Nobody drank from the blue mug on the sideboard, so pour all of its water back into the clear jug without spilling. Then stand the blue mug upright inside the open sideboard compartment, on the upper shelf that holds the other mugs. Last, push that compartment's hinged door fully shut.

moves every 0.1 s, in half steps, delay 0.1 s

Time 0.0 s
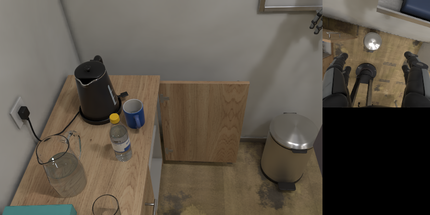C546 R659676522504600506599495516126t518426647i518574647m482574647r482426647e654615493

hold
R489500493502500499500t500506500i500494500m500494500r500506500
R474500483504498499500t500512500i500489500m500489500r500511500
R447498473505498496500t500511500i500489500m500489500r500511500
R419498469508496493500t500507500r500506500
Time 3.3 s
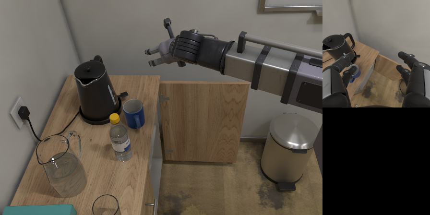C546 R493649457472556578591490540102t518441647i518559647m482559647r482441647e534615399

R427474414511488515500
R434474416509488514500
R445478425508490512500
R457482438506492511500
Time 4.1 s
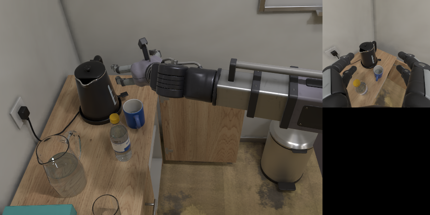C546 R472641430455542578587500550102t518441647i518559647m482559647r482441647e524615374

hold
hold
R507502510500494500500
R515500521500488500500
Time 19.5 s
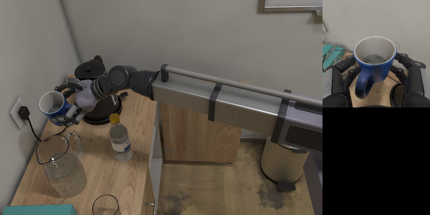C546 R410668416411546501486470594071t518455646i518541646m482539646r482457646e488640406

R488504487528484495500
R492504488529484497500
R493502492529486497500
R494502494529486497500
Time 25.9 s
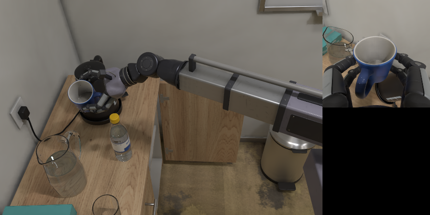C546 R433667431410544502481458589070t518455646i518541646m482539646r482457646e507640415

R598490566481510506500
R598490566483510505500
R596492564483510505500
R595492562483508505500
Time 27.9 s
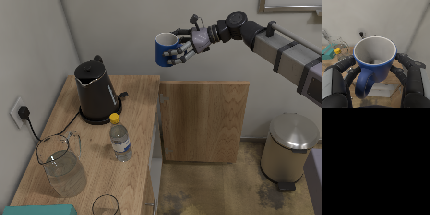C546 R497661475406534504504500600071t518455646i518541646m482539646r482457646e568640452

hold
hold
hold
hold
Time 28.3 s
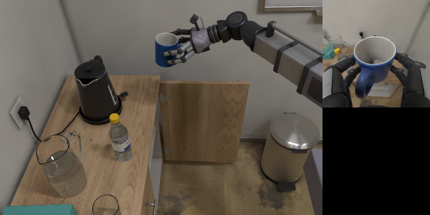C546 R497661475406534504504500600071t518455646i518541646m482539646r482457646e568640452

hold
hold
hold
hold
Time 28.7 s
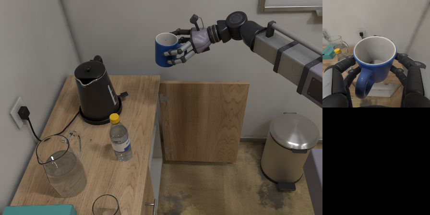C546 R497661475406534504504500600071t518455646i518541646m482539646r482457646e568640452

hold
hold
hold
hold
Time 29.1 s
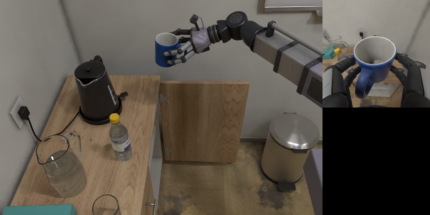C546 R497661475406534504504500600071t518455646i518541646m482539646r482457646e568640452

hold
hold
R500502500
R500508500e500510500
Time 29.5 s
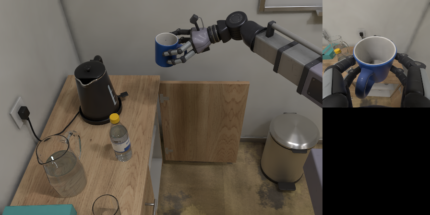C546 R497661475406534504504500600071t518455646i518541646m482539646r482457646e568640452

R502516499e502520499
R502526499e502528499
R500534500e500536500
R500542500e498540501
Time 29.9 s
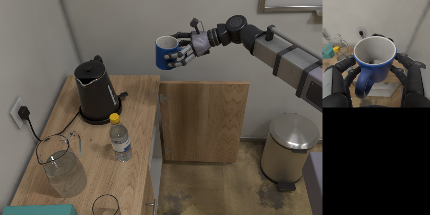C546 R497665475406534504504500600071t518455646i518541646m482539646r482457646e568643452

R500550500e498544501
R500556500e498544501
R500556500e498546501
R500554500e500546500
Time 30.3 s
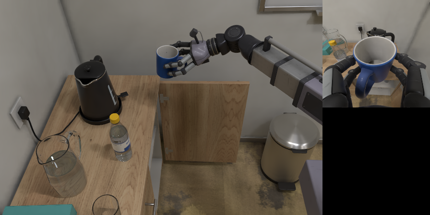C546 R497676475407535504504500600071t518455646i518541646m482539646r482457646e568653452

R502548499e500544500
R502550499e500546500
R500550500e500544500
R500550500e498546501
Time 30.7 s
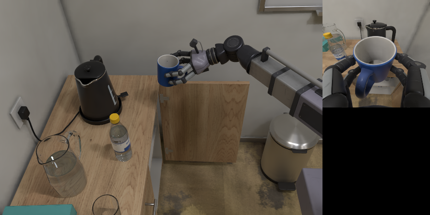C546 R497686475407535504504500600071t518455646i518541646m482539646r482457646e568663452

R500550500e500544500
R502550499e500544500
R502550499e500544500
R500550500e500544500
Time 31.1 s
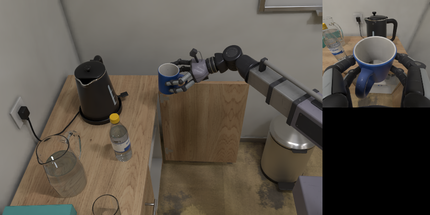C546 R497696475407536504504500600071t518455646i518541646m482539646r482457646e568673452

R500548500e498544501
R500550500e500546500
R500552500e500544500
R500550500e500544500
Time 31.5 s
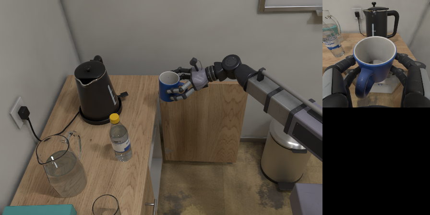C546 R497706475407535504504500600071t518455646i518541646m482539646r482457646e568683452

R499550498499500504500e500544500
R502550499e500546500
R502548499e500546500
R500548500e500546500
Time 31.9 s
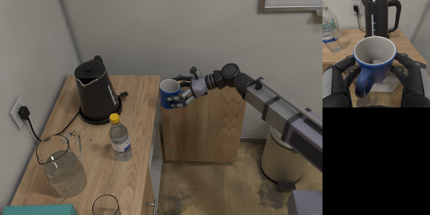C546 R497716475407535504504500600071t518455646i518541646m482539646r482457646e568693452

R500550500e498544501
R500550500e500544500
R502546499e500544500
R500536500e502544499
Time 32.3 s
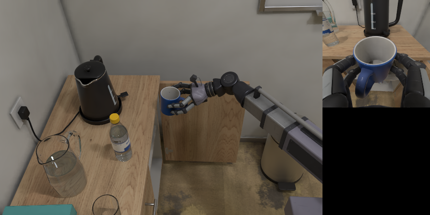C546 R497726475406535504504500600071t518455646i518541646m482539646r482457646e568703452

R500528500e502534499
R500518500e500520500
Re500508500
hold
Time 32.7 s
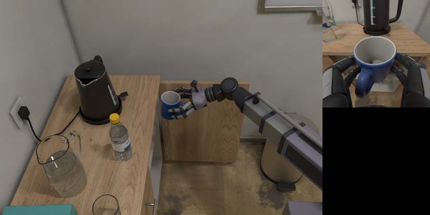C546 R497731475406534504504500600071t518455646i518541646m482539646r482457646e568710452

hold
hold
R500504500
R500512500e500512500
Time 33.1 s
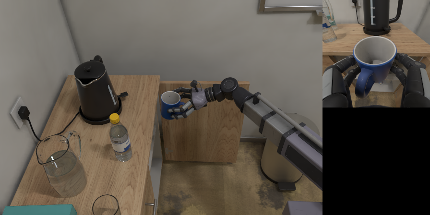C546 R497731475406534504504500600071t518455646i518541646m482539646r482457646e568710452

R500520500e500520500
R502528499e500530500
R502536499e500536500
R500546500e500542500
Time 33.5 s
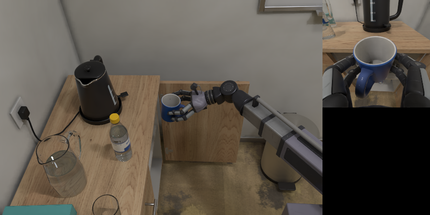C546 R497736475406534504504500600071t518455646i518541646m482539646r482457646e568714452

R500552500e498544501
R500556500e498546501
R500552500e498544501
R500552500e498546501
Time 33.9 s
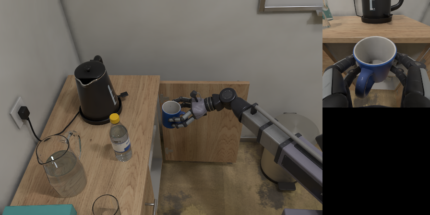C546 R497746475406535504504500600071t518455646i518541646m482539646r482457646e568723452

R500552500e500544500
R502552499e500546500
R502550499e500546500
R500550500e500546500
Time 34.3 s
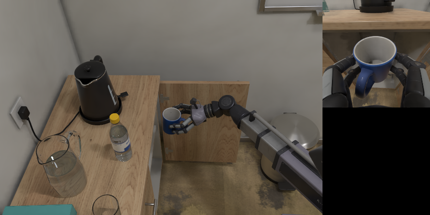C546 R497757475407536504504500600071t518455646i518541646m482539646r482457646e568733452

R500550500e498544501
R500550500e500546500
R500550500e500546500
R500550500e500544500
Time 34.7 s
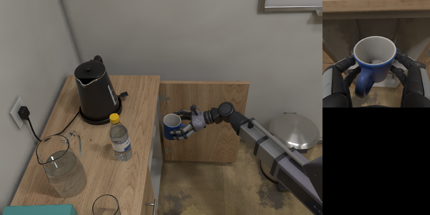C546 R497767475407535504504500600071t518455646i518541646m482539646r482457646e568743452

R500550500e500544500
R502548499e500544500
R502552499e500544500
R500550500e500544500
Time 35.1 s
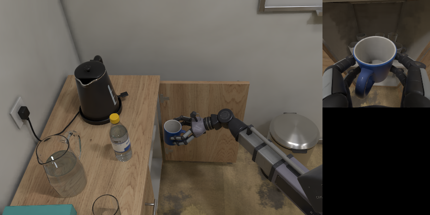C546 R497776475406535504504500600071t518455646i518541646m482539646r482457646e568754452

R500550500e498546501
R500548500e500544500
R500550500e500546500
R500550500e500544500
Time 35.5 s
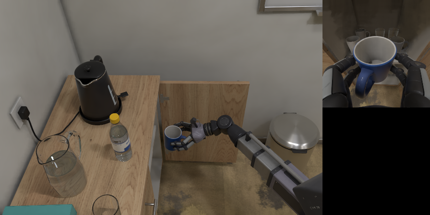C546 R497787475406535504504500600071t518455646i518541646m482539646r482457646e568764452

R500548500e500544500
R500548500e500546500
R500544500e502546499
R502536499e502542499
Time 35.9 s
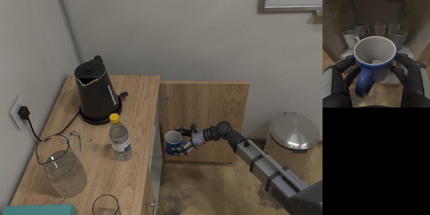C546 R497796475406535504504500600071t518455646i518541646m482539646r482457646e568773452

R502524499e502528499
R500514500e500516500
hold
hold
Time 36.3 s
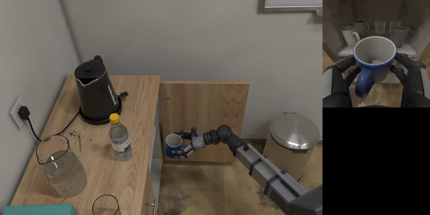C546 R497801475406534504504500600071t518455646i518541646m482539646r482457646e568780452

R497500499
R484500501
R465502503
R442502503499500498500
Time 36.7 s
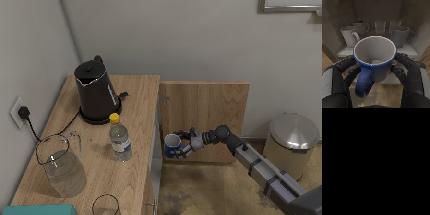C546 R495801476406534504504500600070t518455646i518541646m482539646r482457646e567780452

R426504504
R418504505
R416502505499500498500
R418502505
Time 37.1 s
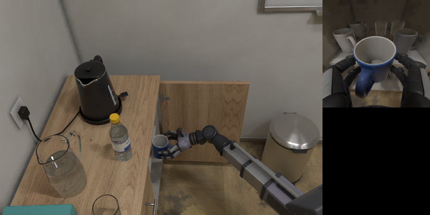C546 R479802476406535504504500600070t518455646i518541646m482539646r482457646e554780454

R418502505
R420500504
R419500502
R427500502
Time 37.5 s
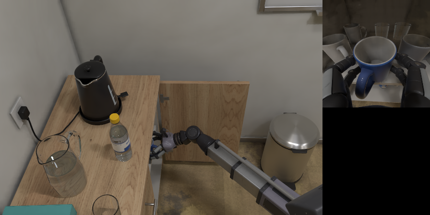C546 R461802477407536504504500600070t518455646i518541646m482539646r482457646e537780456

R436502503500500500500
R453508502501500496500
R465514503500500492500
R478514503500500492500
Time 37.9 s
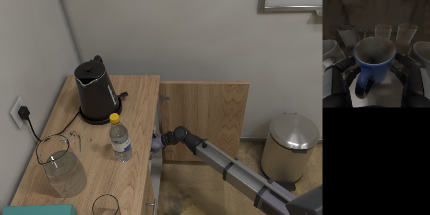C546 R449804477408538504504500600070t518455646i518541646m482539646r482457646e524780457

R487510500
R496504499
R500502500499500498500
hold
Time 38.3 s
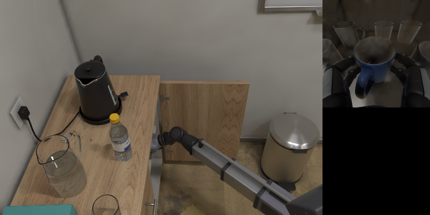C546 R446805477409541504504500600070t518455646i518541646m482539646r482457646e520780457

hold
hold
R500500500
R500504500501500497500
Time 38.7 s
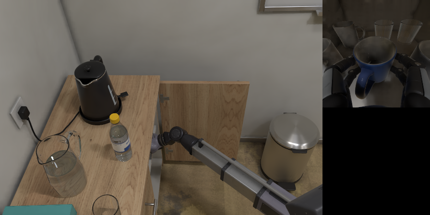C546 R446806477409542503504500600070t518455646i518541646m482539646r482457646e520780458

R500506500
R500506500499500496500
R500506500
R500504500499500498500
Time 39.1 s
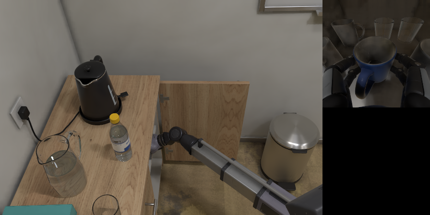C546 R446807477410544503504500600070t519455646i518541646m482539646r482457646e519780458

R500498500500500500500
hold
Ri501458488m501460487r501541487
hold
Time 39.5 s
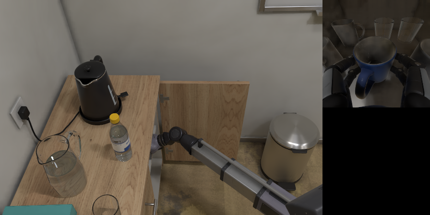C546 R446807477410543504504500600071t519455646i518541646m482539646r482457646e519780458

hold
hold
R500500500t500516499i500476497m500476496r500524496
Rt500502500i500498500m500498500r500502500
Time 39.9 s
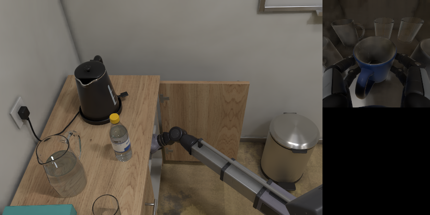C546 R446807477410543504504500600071t519455646i518541646m482540646r482457646e519780458

Rt500499500i500501500m500501500r500499500
Rt500499500i500501500m500501500r500499500
Rt500498500i500501500m500501500r500499500
Rt500498500i500502500m500502500r500498500
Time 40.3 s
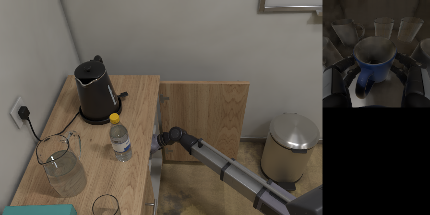C546 R446807477410544504504500600075t519452646i518544647m482542647r482455646e519780458

Rt500493500i500509500m500511500r500492500
Rt500493500i500510500m500513500r500491500
Rt500496500m500509500
Ri500503500r500497500
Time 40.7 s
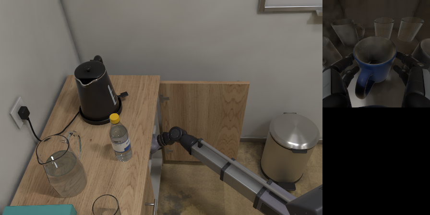C546 R446807477410544504504500600091t519446646i518552647m482552647r482448646e519780458

hold
hold
hold
hold
